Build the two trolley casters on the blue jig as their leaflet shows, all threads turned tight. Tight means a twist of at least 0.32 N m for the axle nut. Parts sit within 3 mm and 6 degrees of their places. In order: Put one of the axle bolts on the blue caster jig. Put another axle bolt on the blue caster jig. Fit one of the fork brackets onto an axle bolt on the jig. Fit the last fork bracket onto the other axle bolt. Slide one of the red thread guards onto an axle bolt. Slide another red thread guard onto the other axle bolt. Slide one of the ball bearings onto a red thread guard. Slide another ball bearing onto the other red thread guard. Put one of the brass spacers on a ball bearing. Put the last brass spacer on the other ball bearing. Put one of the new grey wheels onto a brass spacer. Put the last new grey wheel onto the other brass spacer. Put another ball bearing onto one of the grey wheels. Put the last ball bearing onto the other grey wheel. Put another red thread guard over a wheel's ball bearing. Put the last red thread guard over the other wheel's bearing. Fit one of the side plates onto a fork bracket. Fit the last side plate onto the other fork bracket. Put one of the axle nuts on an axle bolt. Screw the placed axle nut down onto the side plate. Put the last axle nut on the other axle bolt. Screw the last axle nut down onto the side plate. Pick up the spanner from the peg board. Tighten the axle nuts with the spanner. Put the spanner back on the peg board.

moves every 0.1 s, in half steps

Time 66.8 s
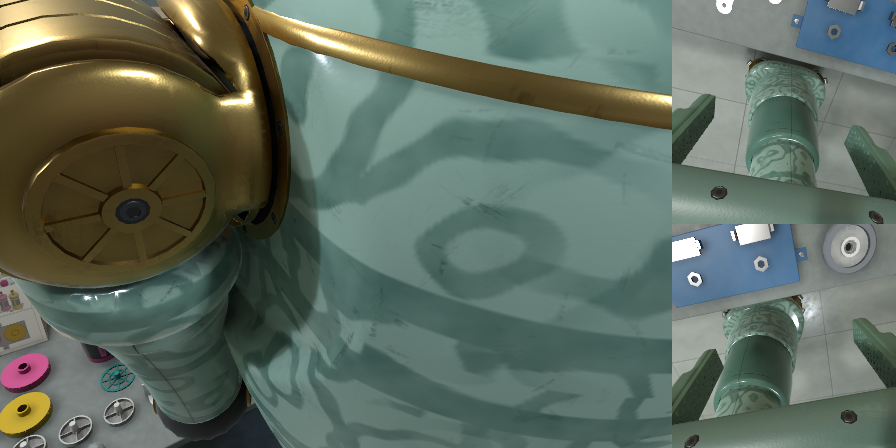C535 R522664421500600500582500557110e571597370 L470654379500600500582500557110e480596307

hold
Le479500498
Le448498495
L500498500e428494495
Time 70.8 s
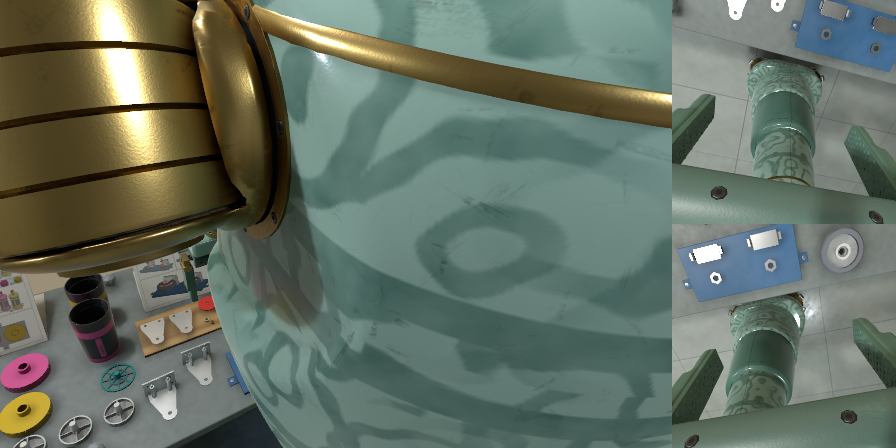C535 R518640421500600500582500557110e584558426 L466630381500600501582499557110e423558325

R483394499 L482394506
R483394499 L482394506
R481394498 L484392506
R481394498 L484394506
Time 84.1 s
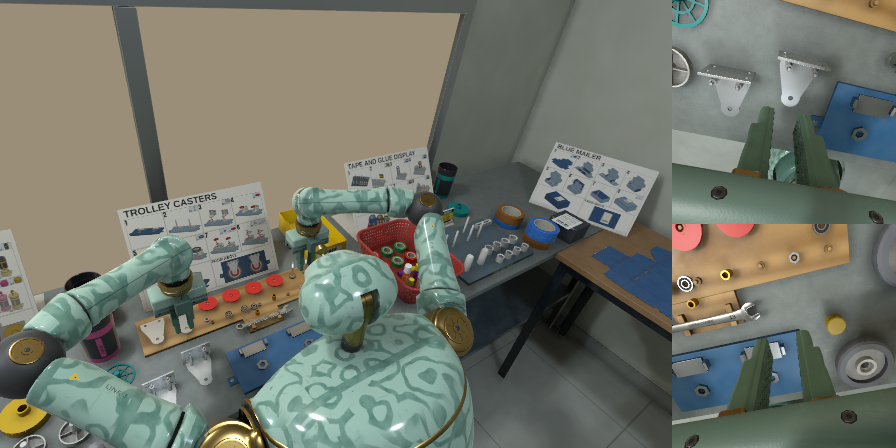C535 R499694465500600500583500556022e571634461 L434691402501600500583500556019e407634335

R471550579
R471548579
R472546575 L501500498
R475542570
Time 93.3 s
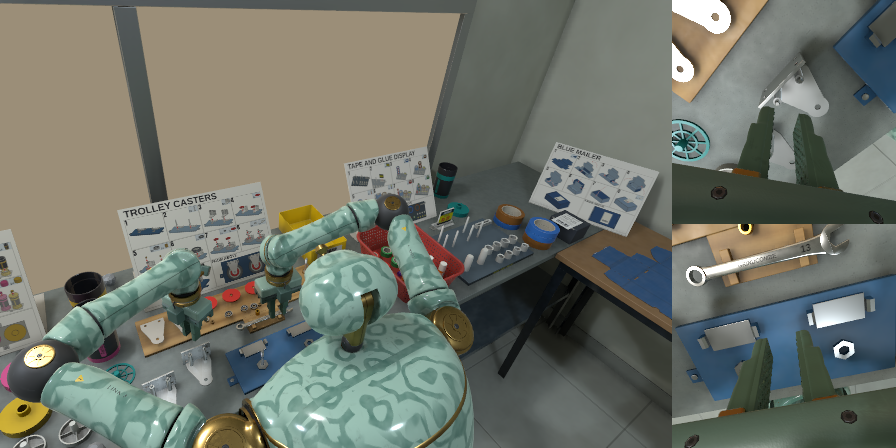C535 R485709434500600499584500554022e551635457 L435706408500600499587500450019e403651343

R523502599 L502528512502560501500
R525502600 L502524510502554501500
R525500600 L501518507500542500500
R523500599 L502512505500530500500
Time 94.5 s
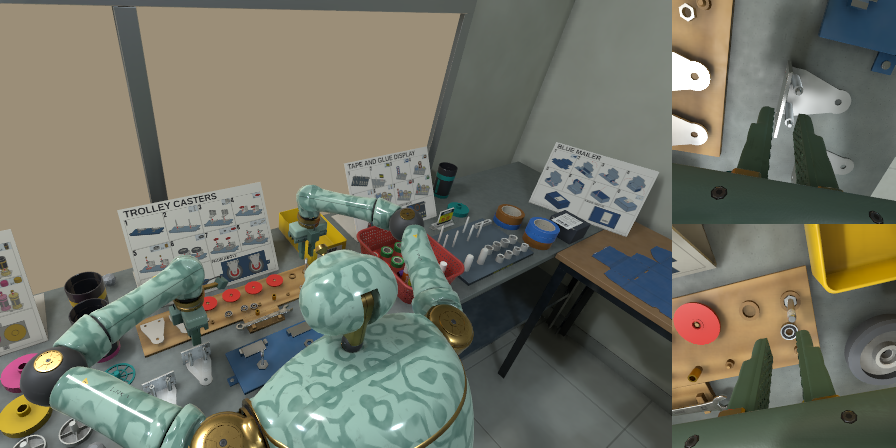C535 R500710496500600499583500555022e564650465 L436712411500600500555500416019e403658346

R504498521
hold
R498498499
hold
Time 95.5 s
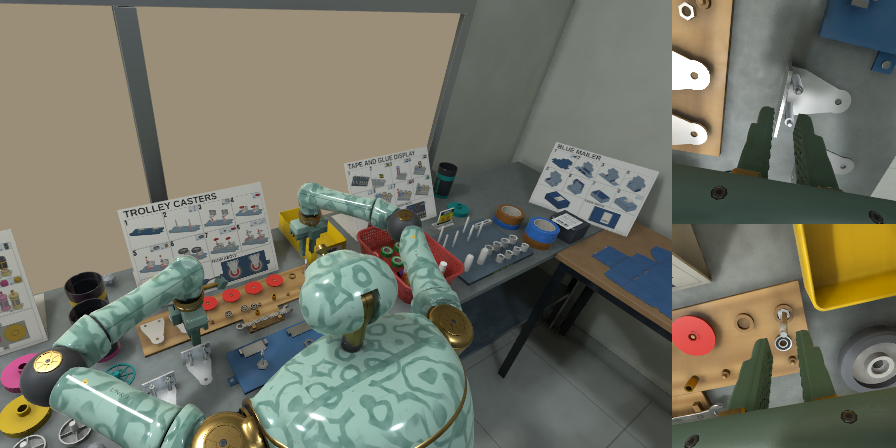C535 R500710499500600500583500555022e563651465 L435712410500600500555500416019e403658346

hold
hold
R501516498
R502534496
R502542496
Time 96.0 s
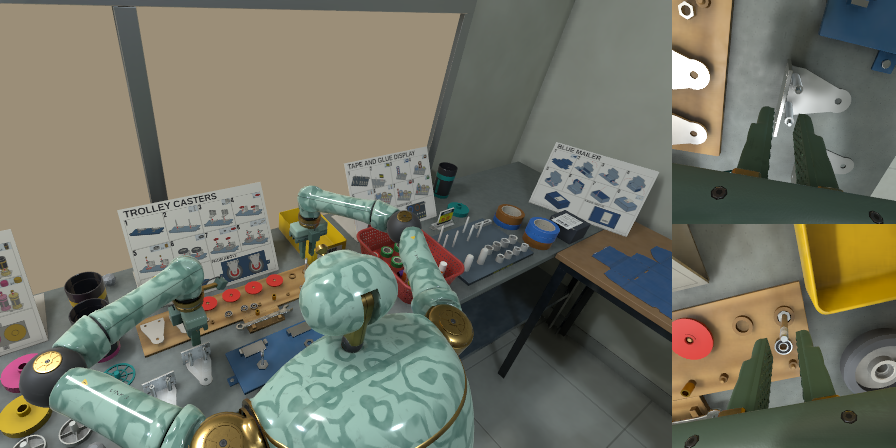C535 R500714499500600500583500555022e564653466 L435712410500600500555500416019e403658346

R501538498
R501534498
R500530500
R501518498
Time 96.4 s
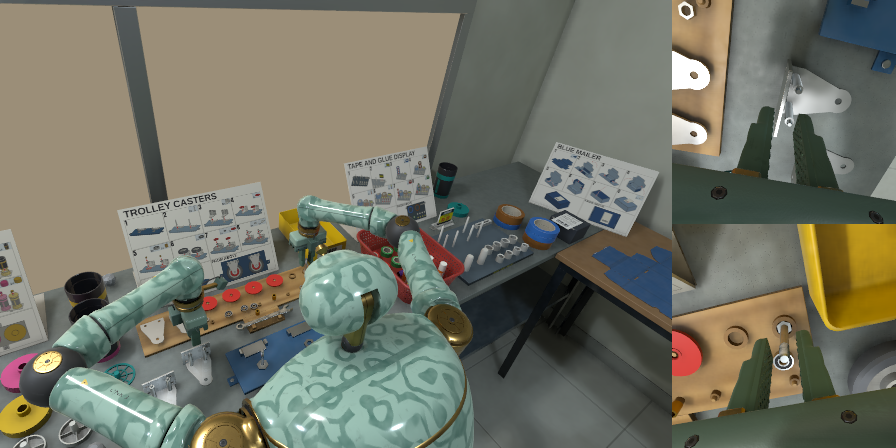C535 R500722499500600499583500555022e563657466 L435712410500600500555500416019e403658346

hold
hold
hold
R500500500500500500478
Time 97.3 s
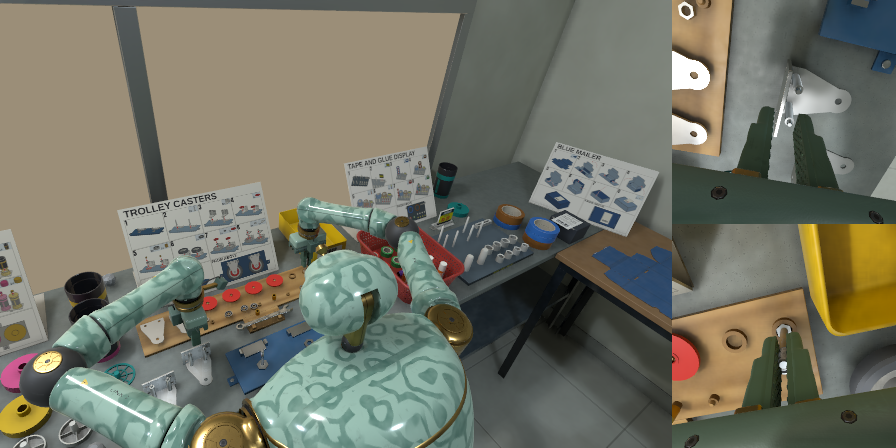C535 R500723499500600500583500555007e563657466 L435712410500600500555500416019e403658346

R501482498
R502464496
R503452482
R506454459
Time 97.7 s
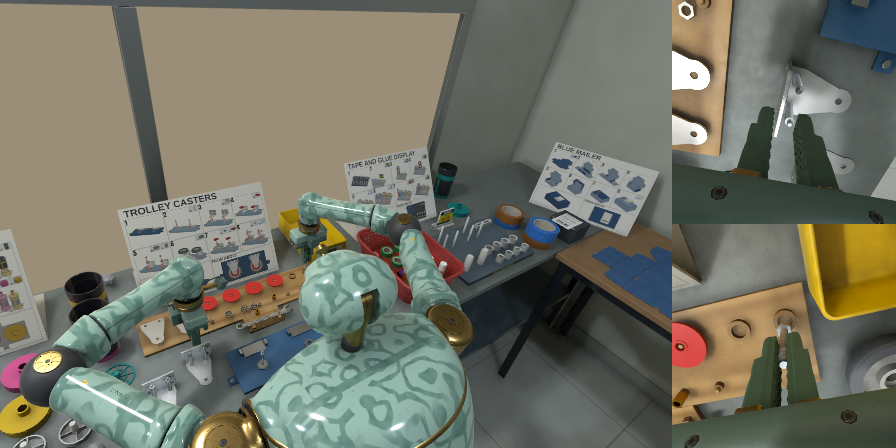C535 R500717497500600500583500555007e565654466 L435712410500600500555500416019e403658346

R508470430
R512490405500500500500
R513500393e532470496
R514502391e524472495
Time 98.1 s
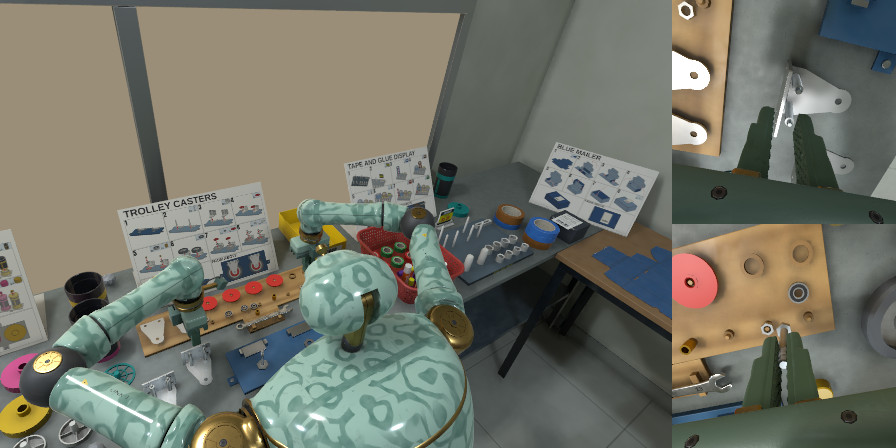C535 R502713479500600501583500555007e572647466 L435712410500600499555500416019e403659346

R514502391
R514502391
R512500390
R512500390
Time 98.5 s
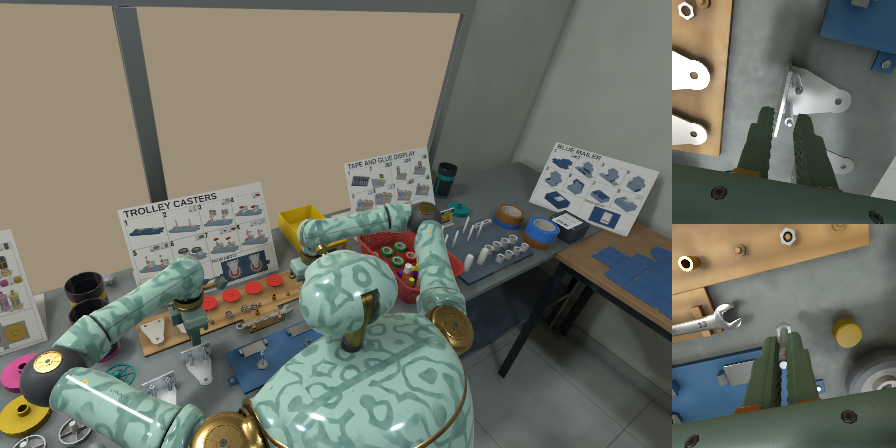C535 R505713455500600501583500555007e575642464 L435712410500600499555500416019e403659346

R514502391498502499500
R513502393
R512504405
R510508421
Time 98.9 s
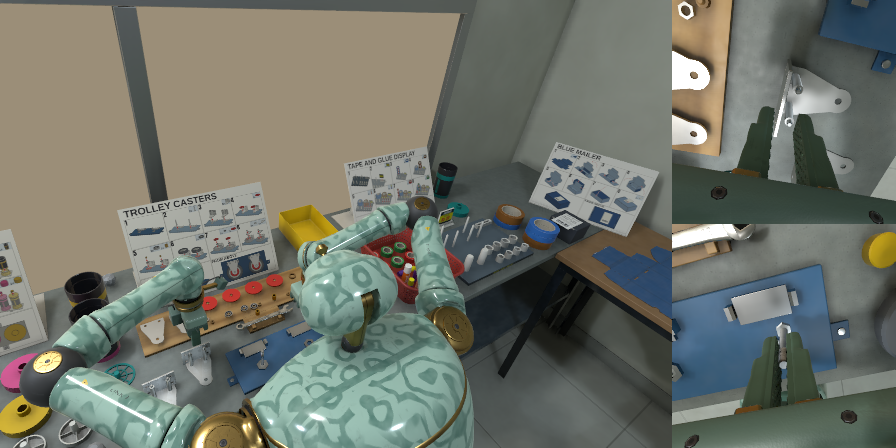C535 R507714434500600501584499554007e570637462 L435712410500600499555500416019e403658346

R507520449
R503528473
R501520487
hold
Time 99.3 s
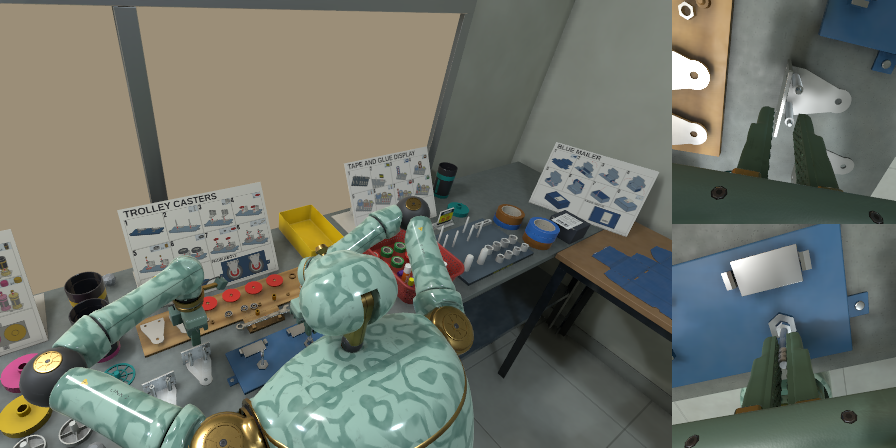C535 R508718426500600500584500554007e565638462 L435712410500600499555500416019e403659346

hold
hold
R500500500
R500504500
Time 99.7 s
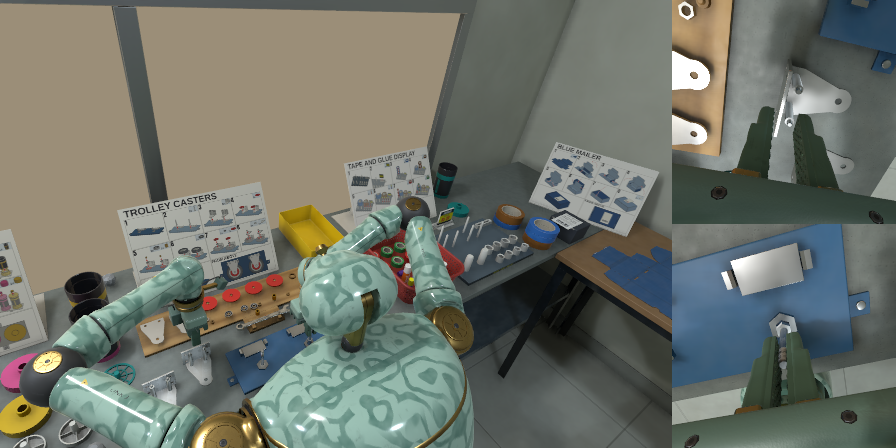C535 R508719426500600500584500554007e565638462 L435712410500600500555500416019e403658346

R501508498
R502510496
R501510498
R501510498
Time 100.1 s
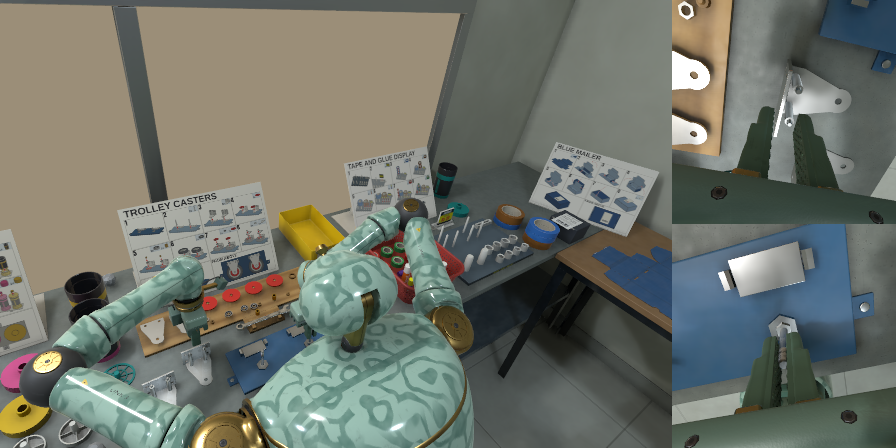C535 R508721426500600500584500554007e564640462 L435712410500600500555500416019e403658346

R501510498
R502510501
R502508501
hold
R502504501500500500500
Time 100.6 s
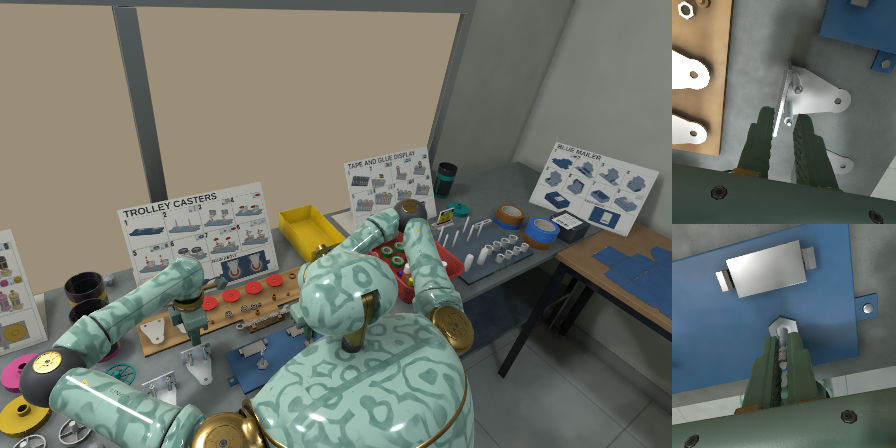C535 R508722426500600500584500554007e564641463 L435712410500600500555500416019e403658346

hold
R500500500 L502498501
hold
hold
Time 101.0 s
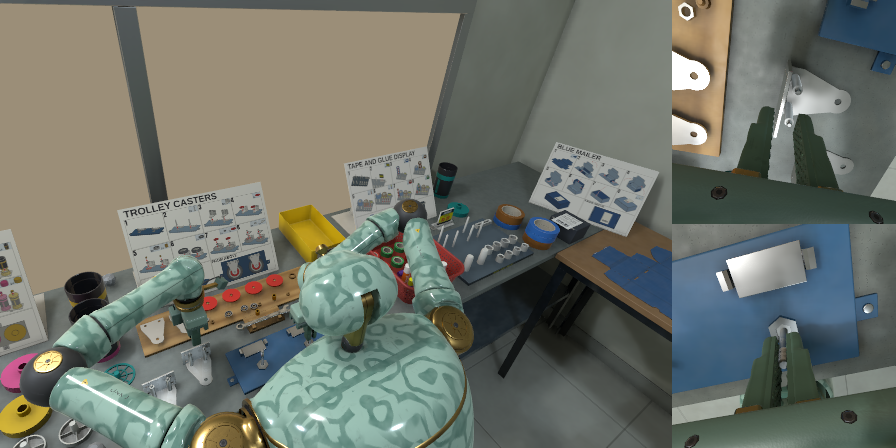C535 R508722426500600500584500554007e564641463 L436712410500600500555500416019e403658346

hold
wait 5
R500500500500500500511 L500516500
R500496500 L498534499500498500500
R501482498 L498542499
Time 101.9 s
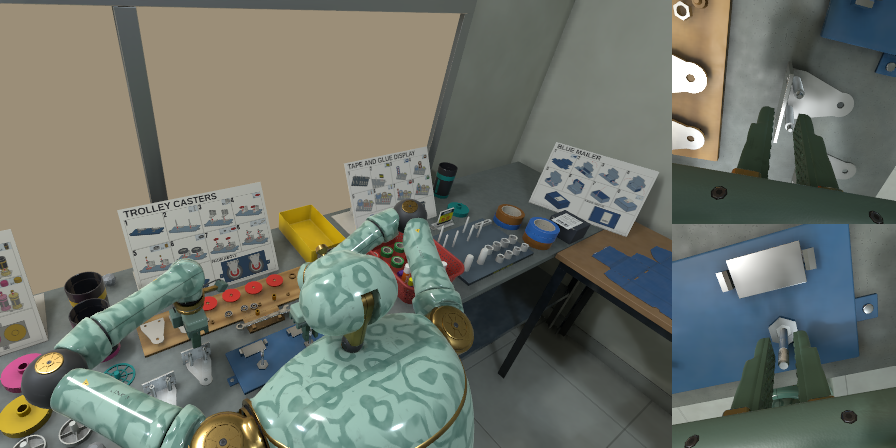C535 R508722426500600499584500554018e564641463 L435716410500600499555500417019e403661346

R503462499 L500540500502498501500
R502436501 L501536498
R505418504500500500540 L501530498
R517420527500500500540 L501518498
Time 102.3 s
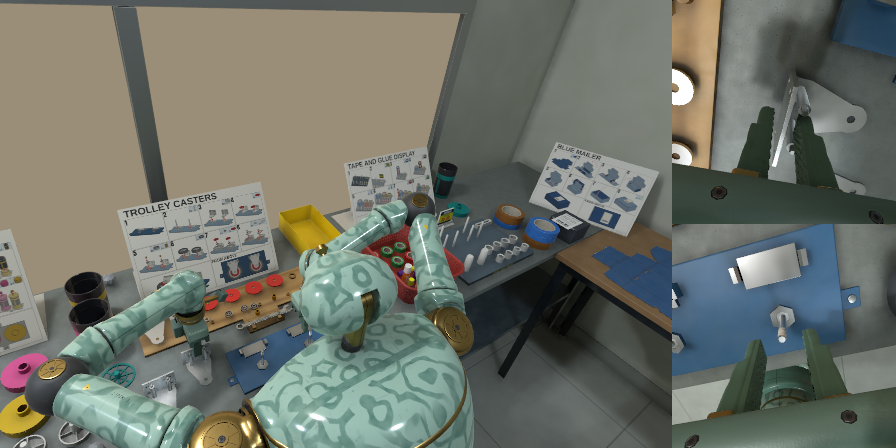C535 R509710426500600500584500554047e569633460 L435724410499600500556500417019e403666346

R531432550500500500516 L502506501500500500482
R544454571 L502498501
R549468584501498498500
R552474587
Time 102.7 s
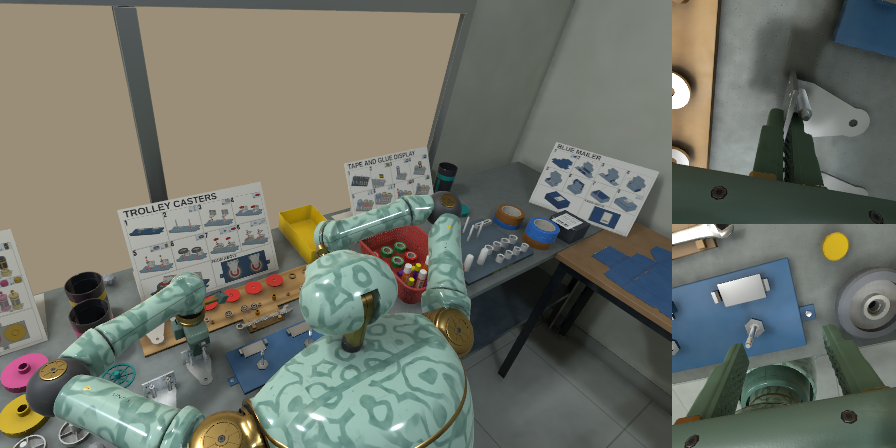C535 R517699440499600499584501555063e585632460 L435725411499600500556500417004e403666346

R552474587
R552476583
R547478579
R537484561
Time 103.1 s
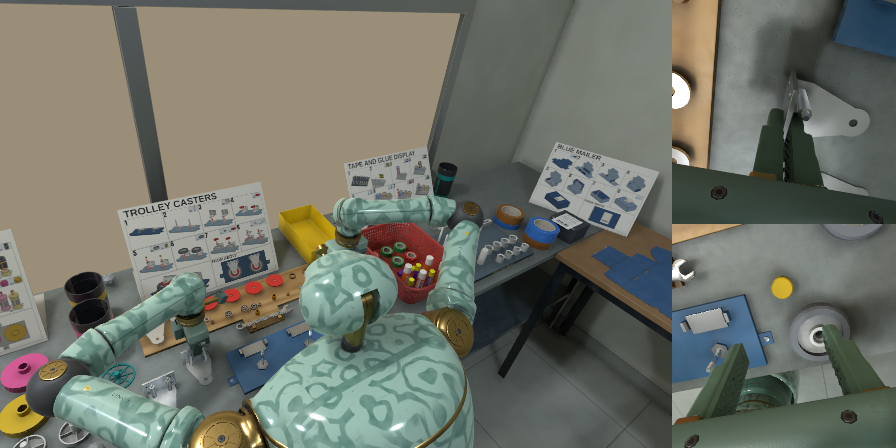C535 R527693458499600499583501555063e599636459 L435725411499600500556500417004e403666346

R526490541
R515494522
hold
hold
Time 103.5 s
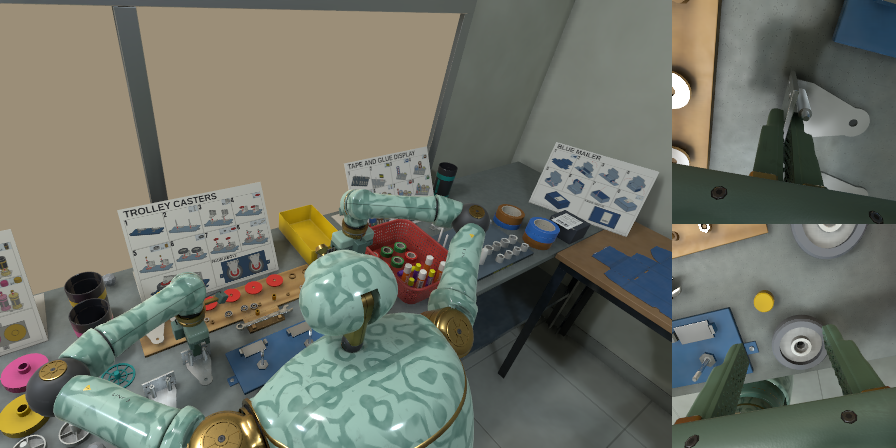C535 R531692464500600499583500555063e602637458 L435725411499600500556500417004e403666346

hold
hold
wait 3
L501480498
L501462498
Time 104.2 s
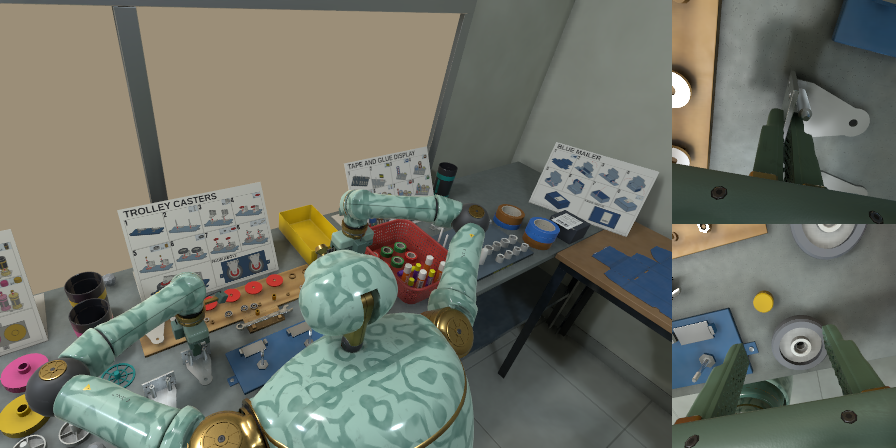C535 R530692464500600500583500555063e602637458 L435723411499600500556500417004e403665346

L500442500
L504424502
L515410506
L529410514
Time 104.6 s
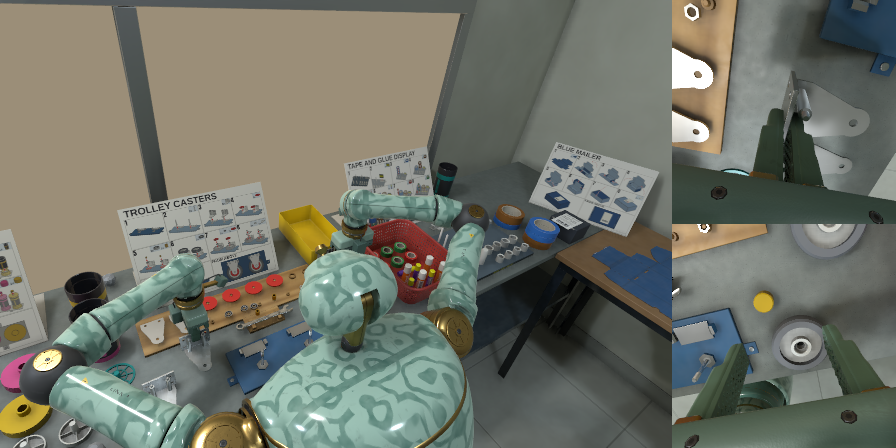C535 R530692464500600500583500555063e602637458 L436708411499600500556500417004e403656346

L554438527
L579468540
L593488546
L596494545
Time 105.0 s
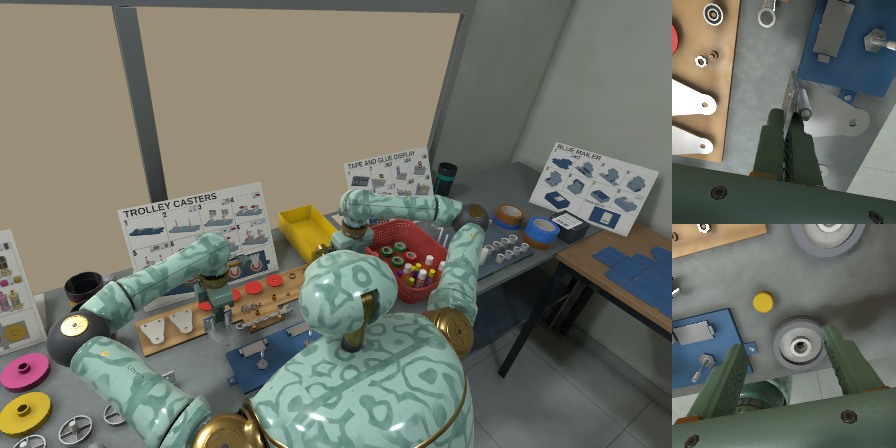C535 R530692464500600500583500555063e602637458 L452700419499600499556500417004e411648360

L594498544
L594500544
L595500547
L595500547
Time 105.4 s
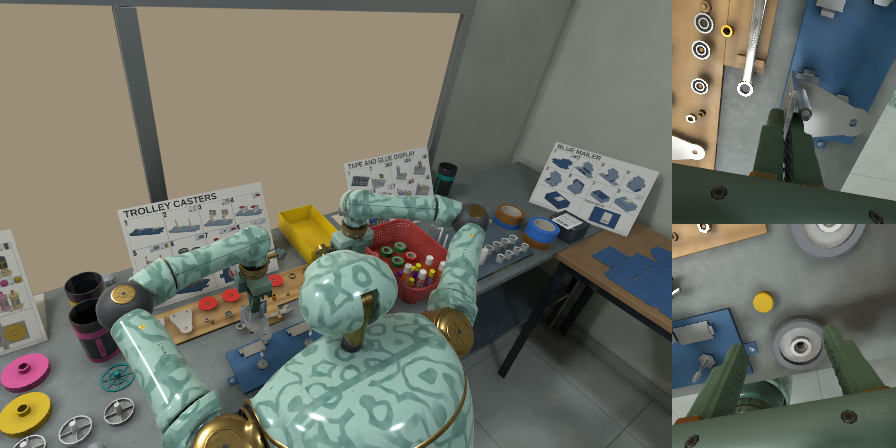C535 R530692464500600500583500555063e602637458 L472700429499600499556500417004e424645375

L596500545
L594500544
L583502540
L566506533
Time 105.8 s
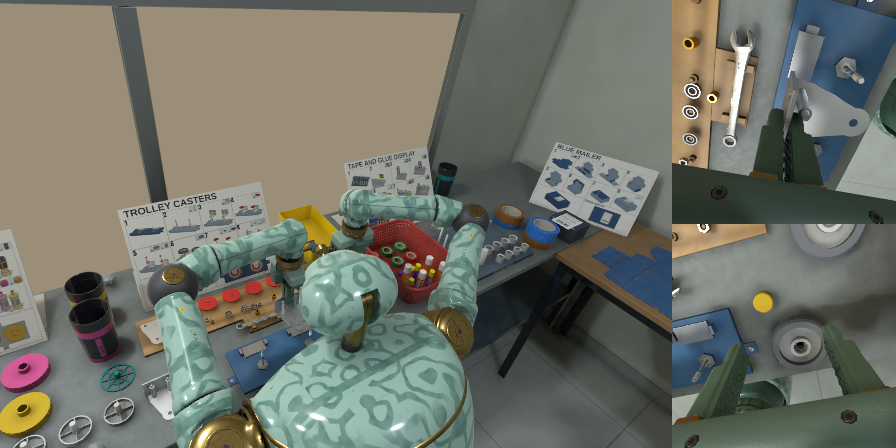C535 R531692464500600500583500555063e602637458 L492700439499600499556500417004e441644388

L542518520
L520526509
L507518503
hold
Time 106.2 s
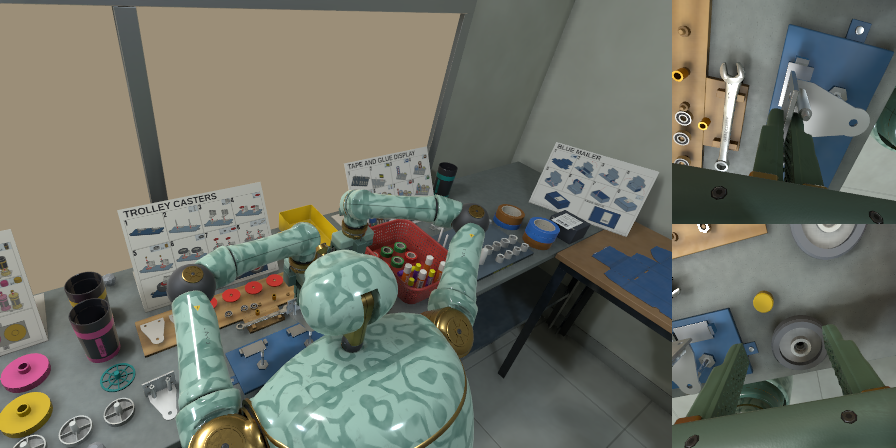C535 R530692464500600500583500555063e602637458 L498705442499600500556500417004e446647391

hold
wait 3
L498498499
L498500499
hold
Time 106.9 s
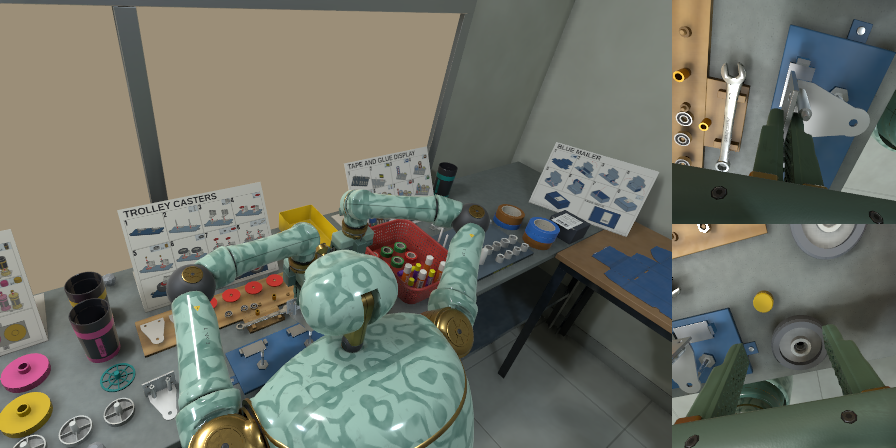C535 R531692464500600500583500555063e602637458 L498705442499600500556500417004e446648391

L501498498
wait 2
L502498496
L502502494
L502506494
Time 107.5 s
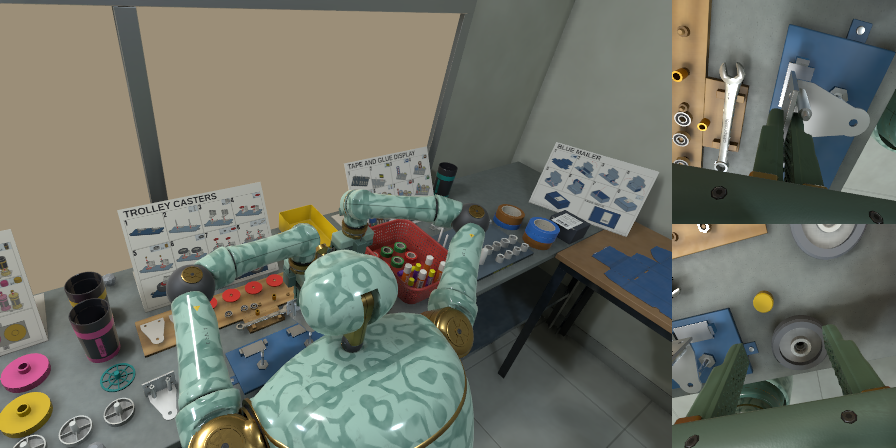C535 R531692464500600500583500555063e602637458 L498705441499600500556500417004e446648391

L502508496
L501508498
L501508498
L501510498
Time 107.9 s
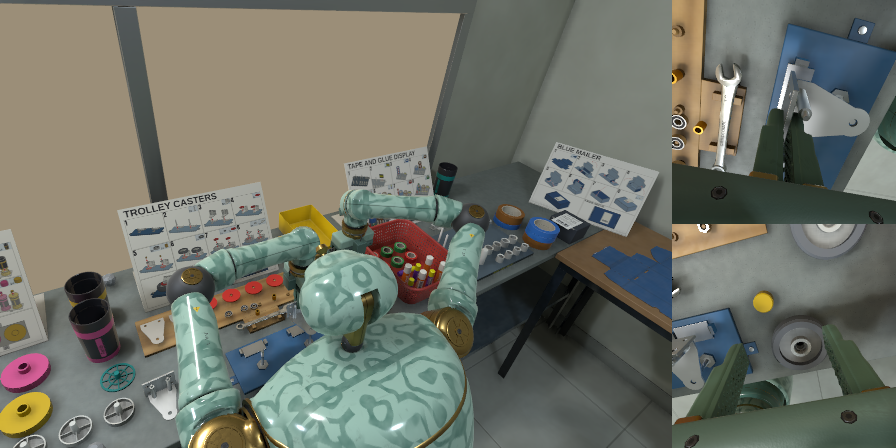C535 R531692464500600500583500555063e602637458 L498708441499600500556500417004e445649391

L501510498
L501508498
L501508498
L498508499
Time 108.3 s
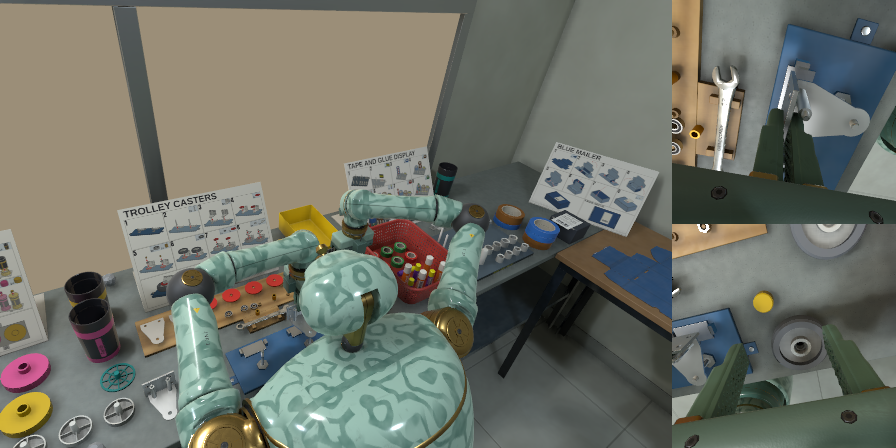C535 R531692464500600500583500555063e602637458 L498710441499600500556500417004e445651392

L497506501
L498502499
L500500496
L502500494
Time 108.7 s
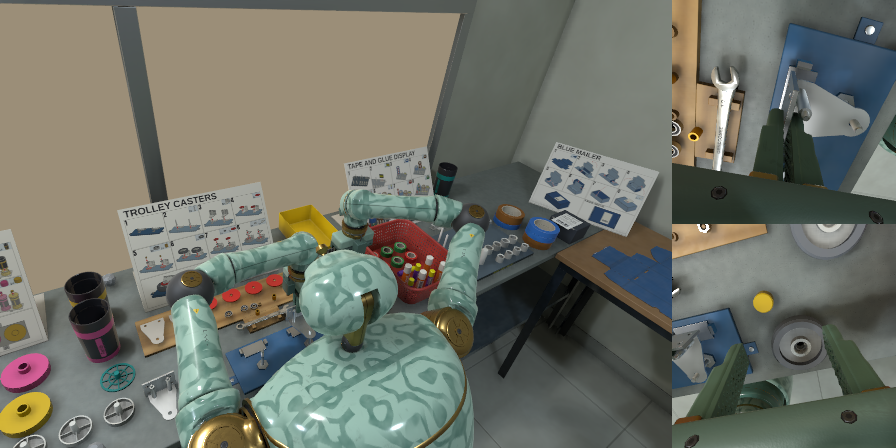C535 R531692464500600500583500555063e602637458 L498712441499600500556500417004e445652392

L504500495
L504500500
L503502503
L501502503
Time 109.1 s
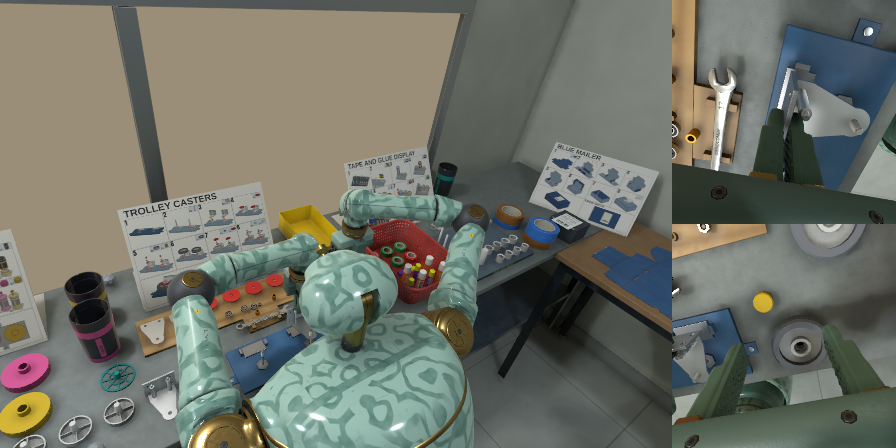C535 R531692464500600500583500555063e602637458 L498712441499600500556500417004e445652392

L498502499
L497504497
L499508497
L501510498
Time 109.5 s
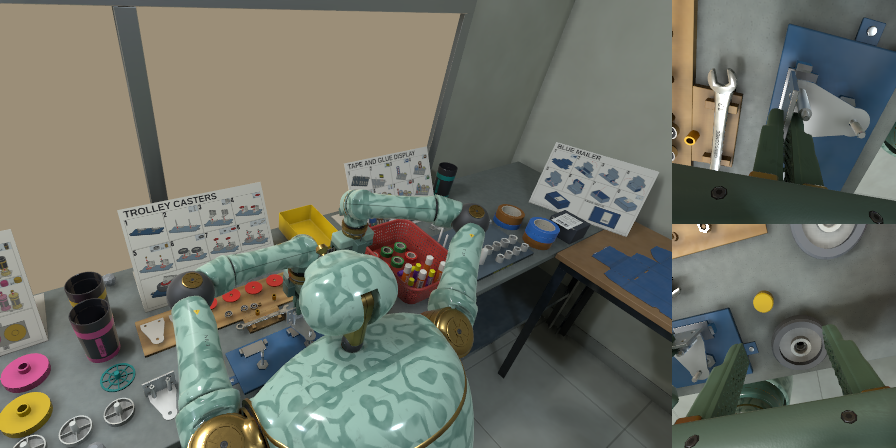C535 R530692464500600500583500555063e602637458 L498714441499600500556500417004e445653392

L501508498
L501508498
L501508498
L501508498
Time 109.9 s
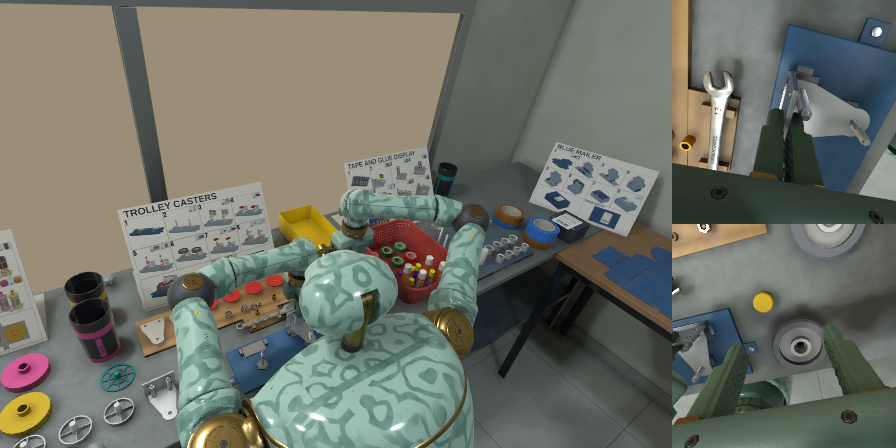C535 R531692464500600500583500555063e602637458 L498716441499600500556500417004e445655392

L501508498
L501510498
L501510498
L501508498
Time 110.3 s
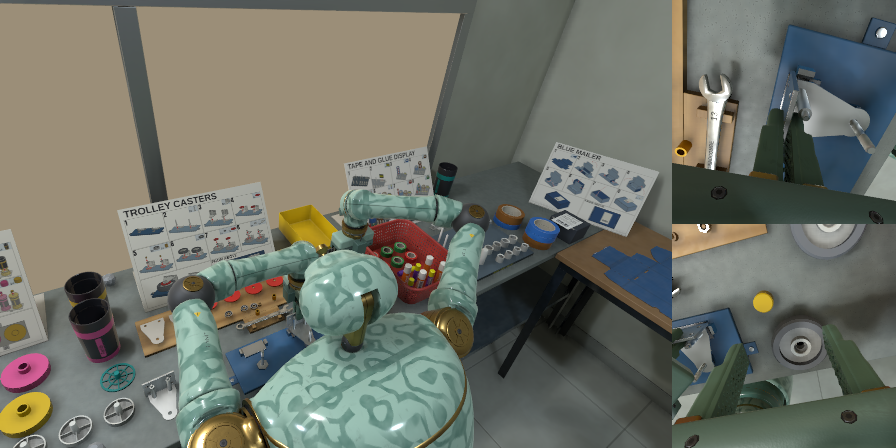C535 R531692464500600500583500555063e602637458 L498719441499600500556500417004e445657393

L501508498
L501508498
L501504498
hold
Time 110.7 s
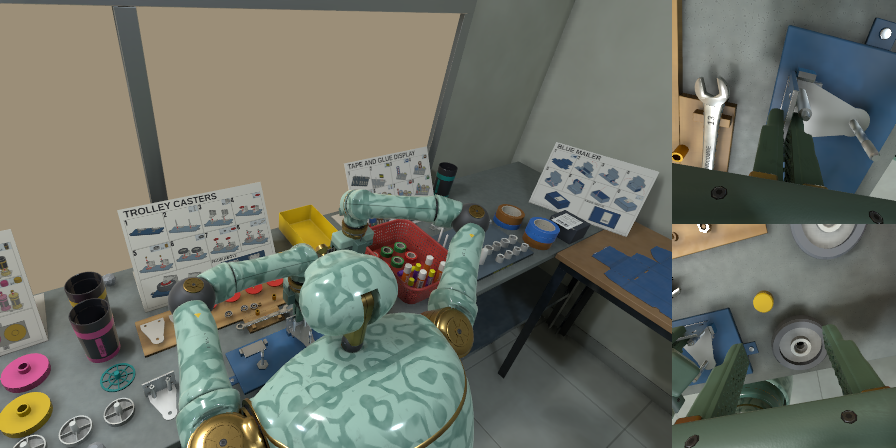C535 R531692464500600500583500555063e602637458 L498721441499600500556501417004e445658393

hold
L500502500500500500510
hold
L501500498
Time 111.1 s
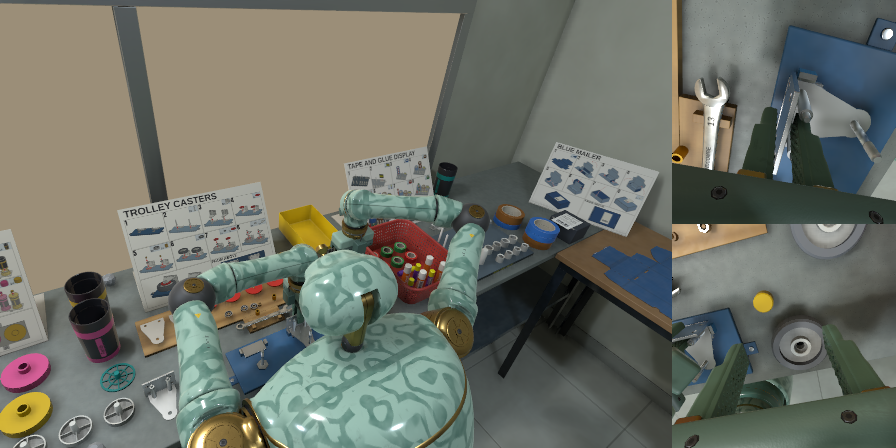C535 R531692464500600500583500555063e602637458 L498721441499600500556501417014e445658393

hold
L501492498
L500474500
R494500499 L494454498500500500504
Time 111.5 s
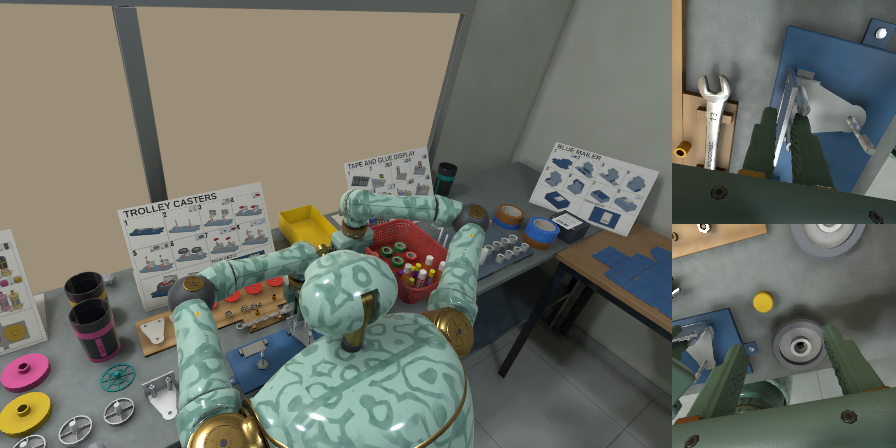C535 R530692464500600500583500555063e602637458 L498718441499600500556501417015e445656393

R478506501 L487434490
R455512505 L471436477
R431520508 L443462460
R415524511 L423488446498498499500
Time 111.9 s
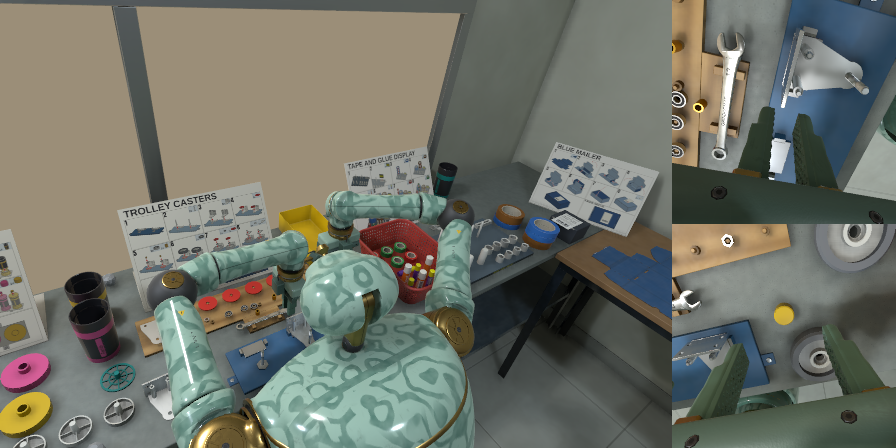C535 R519696466501600499583500555063e593636461 L489707435499600501556501417018e438649387

R406526512 L417500441e420506444
R404528511 L417504441
R404528511 L418504441
R401528512 L417502439500498500500
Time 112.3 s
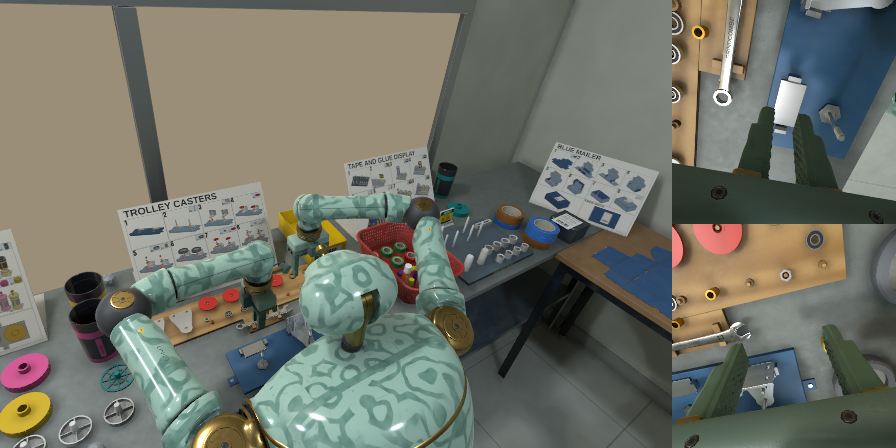C535 R498702469501600499583499555063e572638463 L471708422500600500557500418018e421650374

R401528512 L416502438
R404528511 L417504441
R406530512 L418504441
R408532513 L419504439497498501500
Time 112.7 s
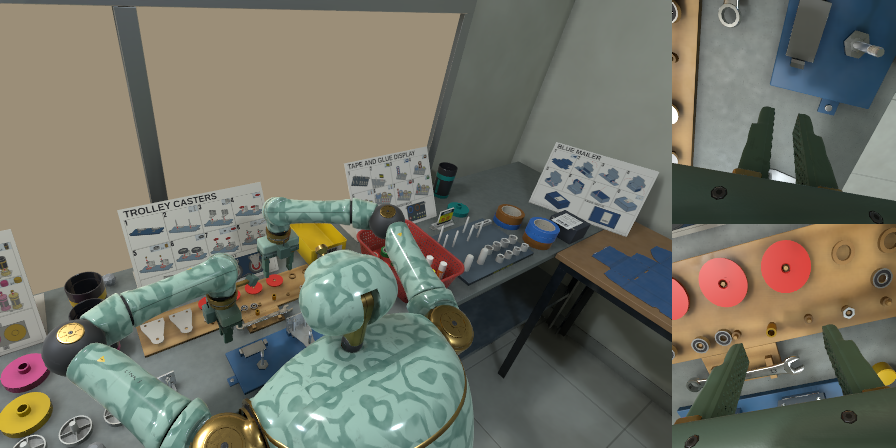C535 R477709472501600499583499555063e550645460 L453708410500600501558501418018e408652355

R411536510 L417504439
R424534509 L417504439
R445528507 L417504441
R465518505 L420506442499498502500
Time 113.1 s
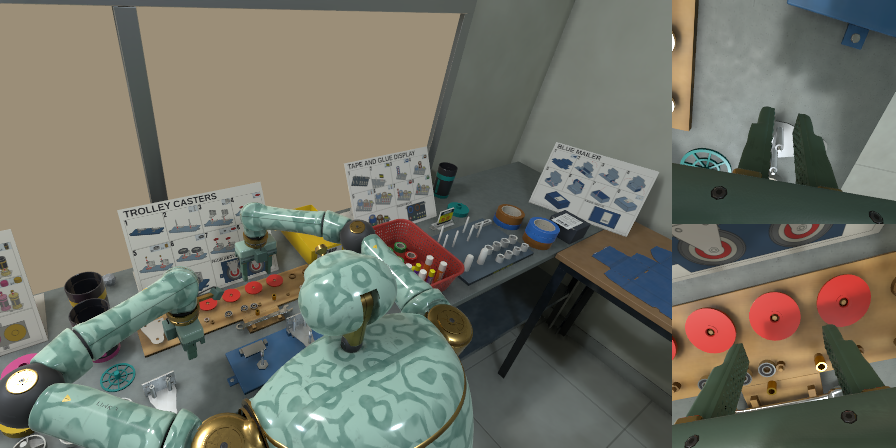C535 R463716473501600499583500555063e532654453 L435709397500600501558501419018e401655335

R486508503 L424510444
R497500501 L432512449
L450512464
L468508478
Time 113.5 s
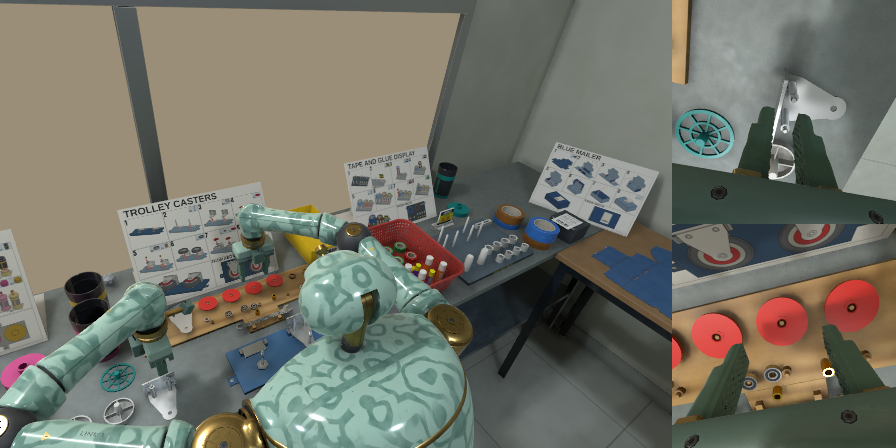C535 R462716474500600500583500555063e530655451 L422712388500600501559501419018e399659319

L485504489
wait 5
L503498499
hold
hold
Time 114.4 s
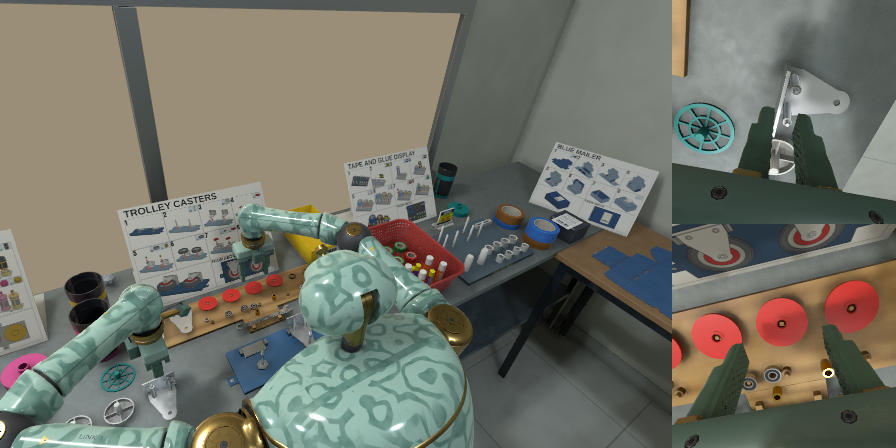C535 R462716474500600500583500555063e530655452 L421712387499600500559501419018e399659318

L499516502
L497534503
R500500500 L497540501
L500538500
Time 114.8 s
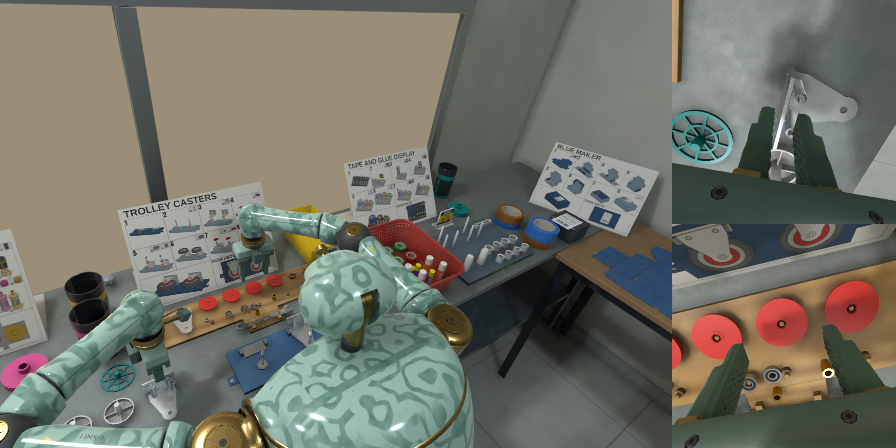C535 R462716474500600500583500555063e530655452 L420718388499600500559500419018e399662318

L500536500
L500530500
L501518498
hold
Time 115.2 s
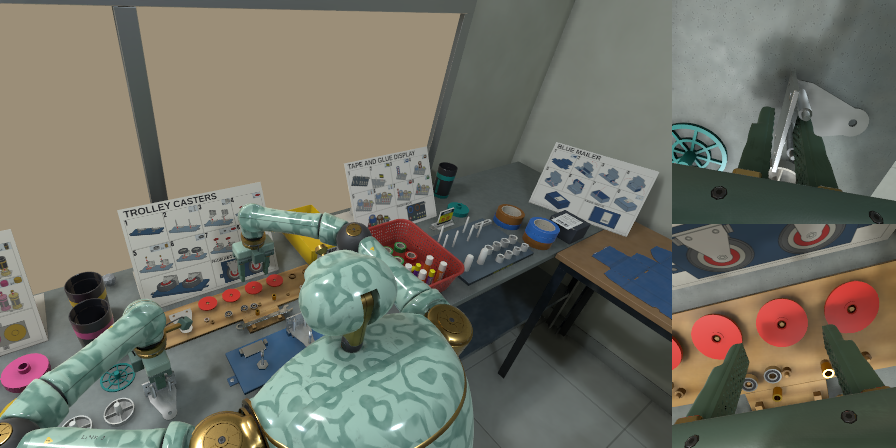C535 R462716474500600500583500555063e530655451 L420725388499600500559500419018e399665318

hold
hold
L500498500500500500482
hold
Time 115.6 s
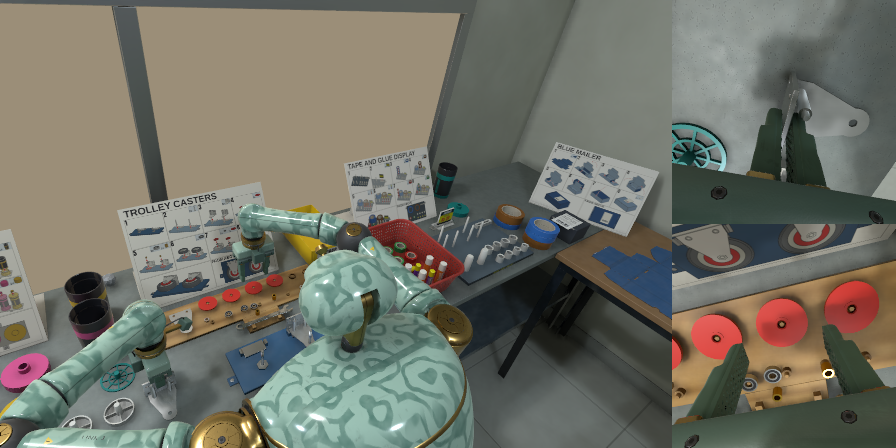C535 R462716474500600500583500555063e530655451 L420725388499600500559500419004e399665318

hold
hold
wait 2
L503482499
L503464499
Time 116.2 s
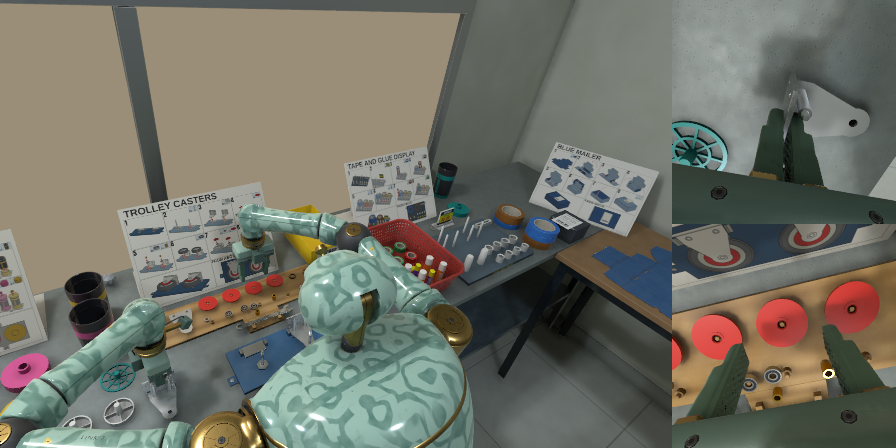C535 R462717474500600500583500555063e530655451 L420722388499600500559501419004e399665318

L500440500
L502422501
L513410510
L528412521
